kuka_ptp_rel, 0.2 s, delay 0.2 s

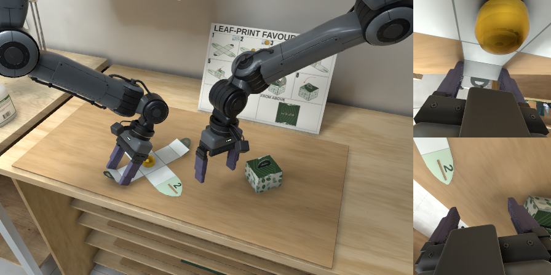R joints 32 30 -112 101 -39 -47 86, 76 -94 81, -15 9 -98, 83 -53 -18, 94. L joints -22 11 -35 78 -15 -94 20, 27 176 30, -54 35 -77, -55 -84 0, 69. Torso joints 764. Base. Camera -541 -305 724, 72 27 -63, 34 -94 -2

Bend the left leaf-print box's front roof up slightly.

R: GRIP(94.0)
L: PTP_REL {A1 0.54, A2 -0.59, A3 0.11, A4 -1.06, A5 0.07, A6 -0.90, A7 -0.31}
L: GRIP(79.9)
